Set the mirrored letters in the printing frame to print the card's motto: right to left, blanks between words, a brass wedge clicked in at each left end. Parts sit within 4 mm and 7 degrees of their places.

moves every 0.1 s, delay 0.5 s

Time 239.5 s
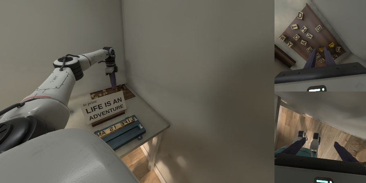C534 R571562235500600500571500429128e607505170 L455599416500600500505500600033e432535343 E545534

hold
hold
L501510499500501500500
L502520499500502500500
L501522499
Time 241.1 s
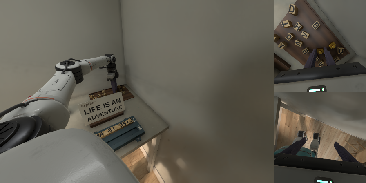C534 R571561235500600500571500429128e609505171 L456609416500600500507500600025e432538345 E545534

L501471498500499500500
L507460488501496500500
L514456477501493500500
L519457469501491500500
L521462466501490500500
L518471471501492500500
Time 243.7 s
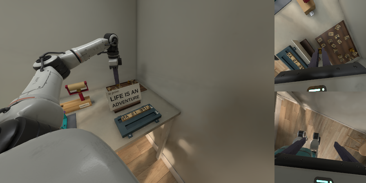C534 R571561235500600500571500429128e611505174 L467579398500600504488496599013e424532342 E545534

hold
hold
hold
hold
hold
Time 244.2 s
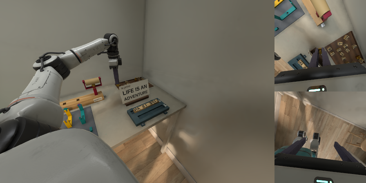C534 R571561235500600500571500429128e610505172 L467579398500600504488496599013e422532340 E545534

hold
L502487497500498500500
L505475493501495500500
L512469482502493500500
L520471471502492501500
L525487462501491501500
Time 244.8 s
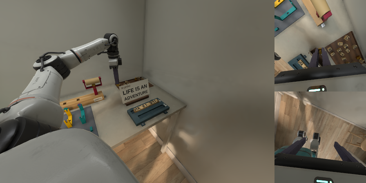C534 R571561235500600500571500429128e609505171 L467579398500600503488496599013e422532339 E545534

L528505457501491500500
L527522459501490500500
L525532462500490500500
L522540465500491500500
L520543469501491500500e501505501
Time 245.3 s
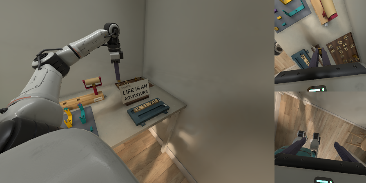C534 R571561235500600500571500429128e609505171 L471569392499600506480494598013e422529339 E545534

L519544471501490500500e503503502
L518542472500491500500
L513535480500494500500
L508525489500496500500
L503514495
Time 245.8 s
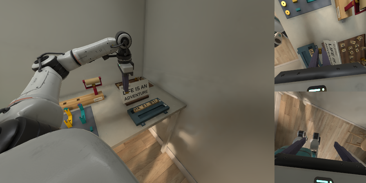C534 R571561235500600500571500429128e609505171 L486579369496599509461490592013e421533339 E545534

hold
L500500500
L500500500
hold
hold
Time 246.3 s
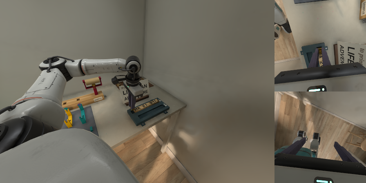C534 R571561235500600500571500429128e609505171 L495599356494599510449488585013e424535341 E545534

L500506502
L500511504
L502508504501500500500
L504502503
hold
hold
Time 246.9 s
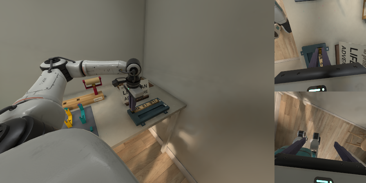C534 R571561235500600500571500429128e609505171 L495601356494599510449488585013e424535341 E545534

hold
L500502500
L499505499
L500505497
L502504496499500499500
L501504499494500496500
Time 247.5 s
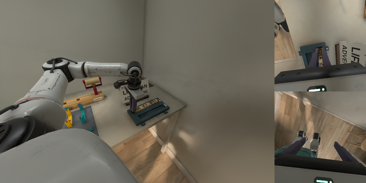C534 R571561235500600500571500429128e609505171 L496604358494599510448488585013e425536342 E545534

L499505501490500494500
L499506501492500496500
L500504501
hold
hold
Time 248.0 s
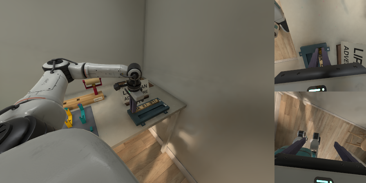C534 R571561235500600500571500429128e609505171 L496606357495599509448489585013e425536342 E545534

L500505500
L500508500
L500511500
L499513500
L499515500
L500516501
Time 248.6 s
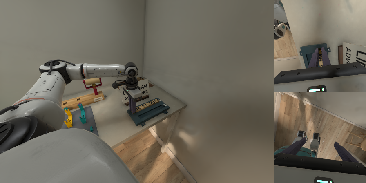C534 R571561235500600500571500429128e609505171 L495608357500600500448500585013e422538340 E545534

L500516501
hold
hold
L500510501
L500505500
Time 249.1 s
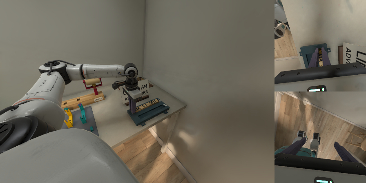C534 R571562235500600500571500429128e609505172 L495608358500600500448500585013e422538341 E545534

L500501500
L501498501
L501497501
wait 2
L501497501500500499510
L501497501500500499509
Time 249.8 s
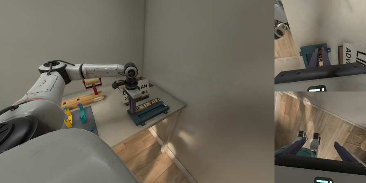C534 R571561235500600500571500429128e609505171 L495608357500600500448500585013e422538340 E545534

hold
hold
L499494499
L499481499
L500473500500500500512
L500473500
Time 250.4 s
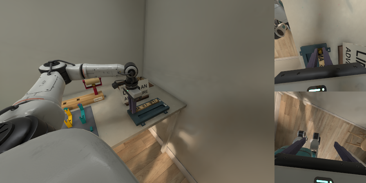C534 R571561235500600500571500429128e609505171 L495607357500600500448500585023e422538340 E545534

L500481500e502491500
L500492500e501494500
hold
hold
hold
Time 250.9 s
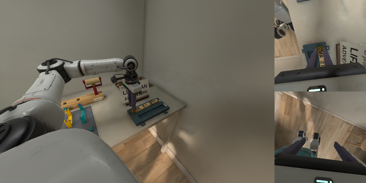C534 R571561235500600500571500429128e609505171 L495600357500600500448500585022e422536340 E545534

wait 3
B501500500
B508500500
L500500500 B520500500
B534500500
B546500500
B554500500
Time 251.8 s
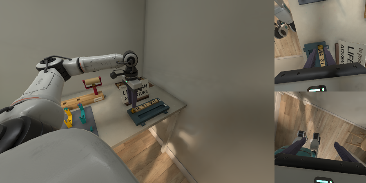C534 R571561235500600500571500429128e609505171 L495595357500600500448500585034e422534340 E545534

B558500501
B558500501
B554500500
B547500500
B537500500
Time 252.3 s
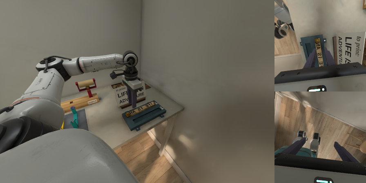C534 R571561235500600500571500429128e611505174 L495594357500600500448500585034e424534342 E545534

B525500500
B511500500
hold
hold
hold
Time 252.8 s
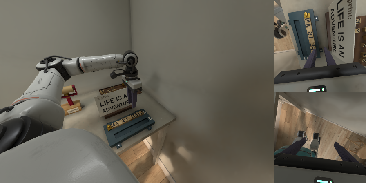C534 R571561235500600500571500429128e609505171 L495595357500600500448500585034e422534340 E545534

hold
hold
hold
L498487503500491500500
L495471506500482500500
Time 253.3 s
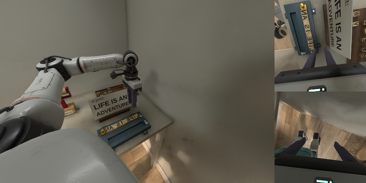C534 R571561235500600500571500429128e609505171 L495594357500600500448500585034e422534340 E545534

L491458509500473500500
L487451513500467500500
L480456522500464500500
L472467531500464501500
L466485538499464501500
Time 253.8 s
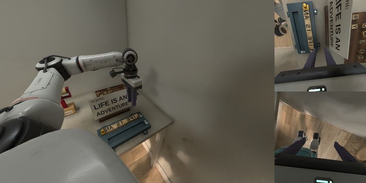C534 R571561235500600500571500429128e609505171 L494590358500600500440500580034e422534340 E545534

L463502541500464500500
L462516542500464501500
L464524540500464501500e492505496
L467532537501464501500
L469537535501464501500
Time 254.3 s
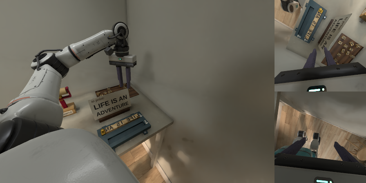C534 R571561235500600500571500429128e609505171 L483568370501600500404501527034e421530339 E545534

L471541533501464501500
L474541530501466501500
L481535522501474501500
L488527513501484501500
L495516506501492500500
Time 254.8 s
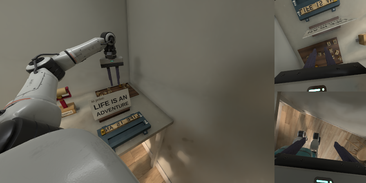C534 R571561235500600500571500429128e609505171 L464580392501600499409500458034e417533337 E545534

L499506502501498500500
hold
L500501500
hold
hold
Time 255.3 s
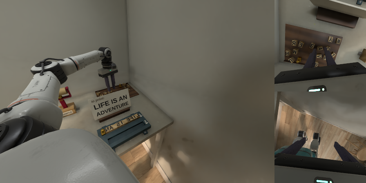C534 R571561235500600500571500429128e609505171 L453598403500600499440499420034e418537338 E545534

hold
L500510501
L500521501
L500523500
L500519500
L500513500
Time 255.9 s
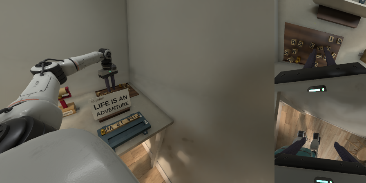C534 R571561235500600500571500429128e609505171 L453599404500600499440500420034e418537338 E545534

L500507500501500500466
L500503500
L500501500500500500500
hold
hold
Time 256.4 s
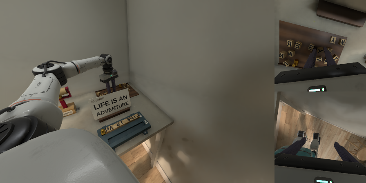C534 R571561235500600500571500429128e609505171 L453608404500600499440500420034e417539338 E545534

hold
hold
hold
L500487500
L501472499500502500500
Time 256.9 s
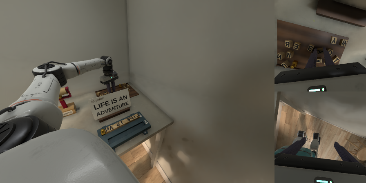C534 R571561235500600500571500429128e609505171 L453610404500600500440500420027e417539338 E545534

L506460492499511500500
L513454483499520501500
L518453477499525502500e500488498
L521456473498527502500
L523458470498527501500
L525461468499527501500
L527466465499527502500
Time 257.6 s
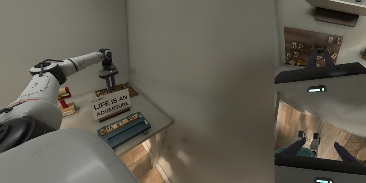C534 R571561235500600500571500429128e609505171 L455596401500600500431500428027e417538337 E545534

L530473462498527502500
L533486459499527502500
L534500457499527501500e508493503
L534513458499527501500e506494502
L533522460499527501500
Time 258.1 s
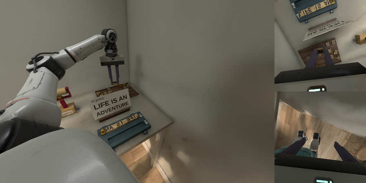C534 R571561235500600500571500429128e609505171 L467573385497600500404497472027e418532337 E545534

L532529462499527501500
L531532463499527501500
L530534464500527501500
L529536465500527500500
L528536466500527500500
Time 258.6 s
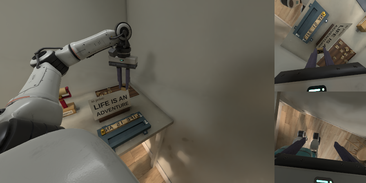C534 R571561235500600500571500429128e609505171 L485571363493600503403492524027e422528339 E545534

L527535468500525500500e526500508
L520530477500518500500
L511523487500511500500
L504514494
L502505499500501499500
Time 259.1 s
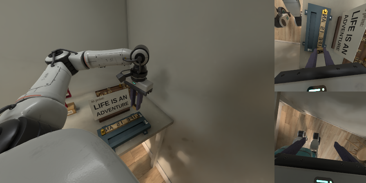C534 R571561235500600500571500429128e609505171 L502589343492599508429489569027e431529343 E545534

L501501500
hold
hold
L498509502
L497517502
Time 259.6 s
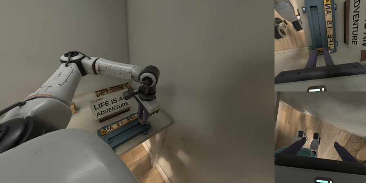C534 R571562235500600500571500429128e609505171 L509601334494599510448488585027e441530346 E545534

L499514499
L502507497499500499500
L501505498494500497500
L500506501490500494500
L502505502492500495500
L503502504
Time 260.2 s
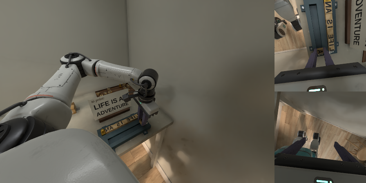C534 R571562235500600500571500429128e609505171 L509605334494599510448488585027e440532346 E545534

hold
L501501501
hold
hold
L500501501500500500510
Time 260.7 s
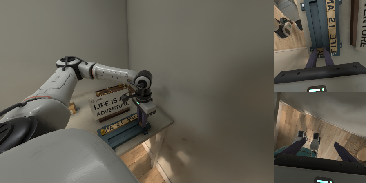C534 R571561235500600500571500429128e609505171 L509609334500600500448500585027e435535345 E545534

L500501501500500500509
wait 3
L500500500
L500497500
L500485500
L498471502500501500500
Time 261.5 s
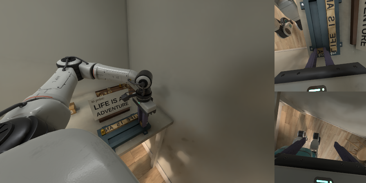C534 R571562235500600500571500429128e609505171 L510609335500600499448500586027e436535345 E545534

L485462512499507502500
L471458523498513504494
L464459529498515504500
L462462531499514504500
L460465533499514505500e482495491
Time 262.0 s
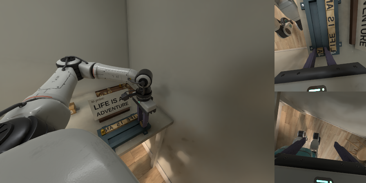C534 R571562235500600500571500429128e609505171 L510608335500600500448500585036e435534345 E545534

L459469534499514505500
L462476531499512505500
L465483529500511505500e490496494
L465488530501511505500e488488491
L459493535501512505500e487488490
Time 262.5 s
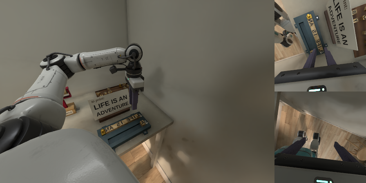C534 R571562235500600500571500429128e609505171 L497586345496600498465501594036e425532341 E545534

L454500539500513505500e487496491
L453508541500514505500e488505493
L454515540501515505500e490511495
L455521539502515505500
L456525539502514505500
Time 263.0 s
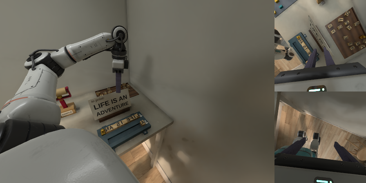C534 R571561235500600500571500429128e609505171 L474571364487599498491501600030e418528337 E545534

L457529538502514505500
L459531537503514505500
L459532536503514505500
L463531534503513504500
L473527526503510503500
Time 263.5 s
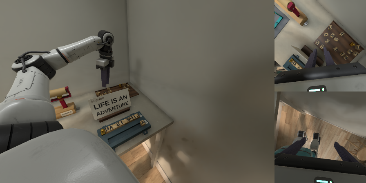C534 R571561235500600500571500429128e609505171 L449576386479598503517501598030e411531333 E545534

L483520516502507502500
L493510507
L499503503
L501501501501500501500
hold
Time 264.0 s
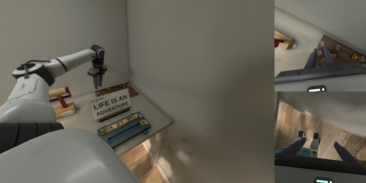C534 R571561235500600500571500429128e609505171 L428591403474596510540501592030e409537332 E545534

hold
L500510500
L501520500500501500500
L501522500
L501518500
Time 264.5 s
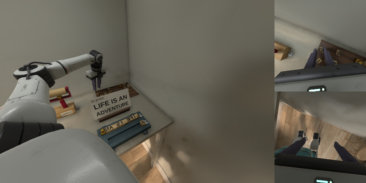C534 R571561235500600500571500429128e609505171 L421599409472595514547500588030e409538332 E545534

L500512500
L500507501501500499470
hold
L500501500500500500500
hold
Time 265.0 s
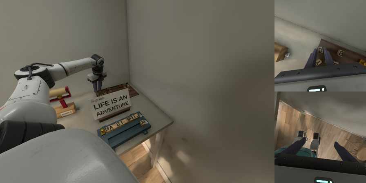C534 R571561235500600500571500429128e609505171 L422604409472595515548501588030e408539332 E545534

hold
hold
hold
hold
L500487500
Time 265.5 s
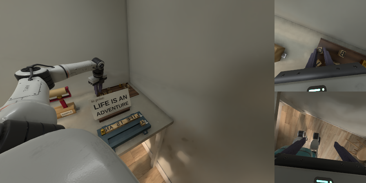C534 R571561235500600500571500429128e609505171 L422609410473595515548500588019e408540331 E545534

L501473498500498500500
L509464488499487499500
L519460478499475499500
L528461470499469499500
L531467466499468499500
L528474469499472499500
L524479473499476499500
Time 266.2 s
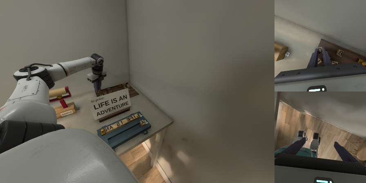C534 R571561235500600500571500429128e609505171 L422603409473595515547500588019e408540331 E545534

L523481476499478499500e507485502
L526479474499477499500e507476500
L529475469500473499500e506470497
L532476465500470498500e505471495
L535478463500468498500e504477495
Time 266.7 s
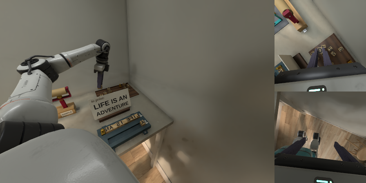C534 R571561235500600500571500429128e609505171 L437583393471596498492499600019e412534334 E545534

L539484461500467498500e503487497
L541493459500467499500e501501501
L541505459500467499500e499513504
L541516460501467498500e498522506
L539524462501466498500e498521505
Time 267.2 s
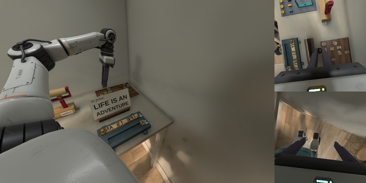C534 R571561235500600500571500429128e609505171 L453571376478596486444500583019e416521333 E545534

L537530465500466498500e496516502
L536533466501466498500e498515502
L536534468501466499500e500513503
L535535469501467499500e501509503
L534536469501467499500e506508505
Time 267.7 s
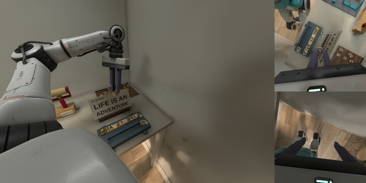C534 R571561235500600500571500429128e609505171 L475572354491597479406499534019e416523334 E545534

L528533475501472499500
L518527484501482499500
L510519493500490499500
L504509498500496499500
L501503500
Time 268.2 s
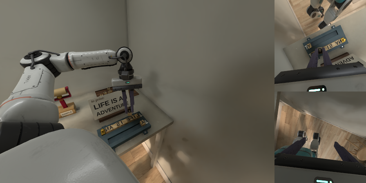C534 R571561235500600500571500429128e609505171 L493588337504598479403499477019e417529336 E545534

hold
hold
L500500500
hold
hold
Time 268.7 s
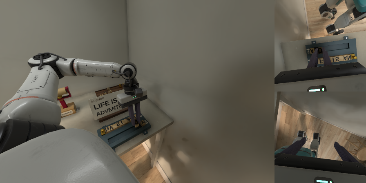C534 R571561235500600500571500429128e609505171 L501601329510598483415500448019e419530338 E545534

L499509501
L499517501
L500514498
L502506496499500499500
L501504498495500496500e493510497
L500505501490500494500e488515495
L502505502492500495500
L504503503
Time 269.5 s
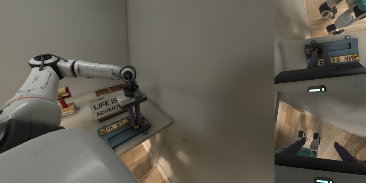C534 R571561235500600500571500429128e609505171 L501605329510598483415500448019e419532338 E545534

L503501502500500500500
hold
hold
L500500500500500500510
L500500500500500500508
